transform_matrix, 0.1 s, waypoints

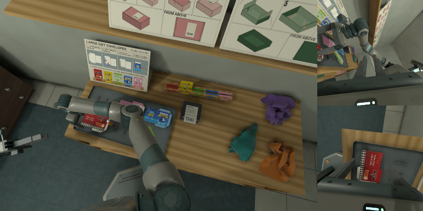R 606 128 67, 0 0 -100, 85 -52 0, 114. L 472 256 305, -1 -98 20, -17 19 97, 24. Base. Camera 179 -219 1131, 34 -10 -93, -26 -96 1
right matrix: 0.522 0.853 0.000 0.606 0.853 -0.522 0.002 0.128 0.002 -0.001 -1.000 0.067; gripper: 0.114
left matrix: 0.985 -0.172 -0.008 0.472 0.026 0.194 -0.981 0.256 0.170 0.966 0.196 0.305; gripper: 0.024
base: 0.000 0.000 0.000

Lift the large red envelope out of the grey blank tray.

right matrix: 0.522 0.853 0.000 0.611 0.853 -0.522 0.001 0.126 0.001 -0.001 -1.000 0.044
left matrix: 0.985 -0.175 -0.011 0.472 0.022 0.189 -0.982 0.256 0.174 0.966 0.190 0.305
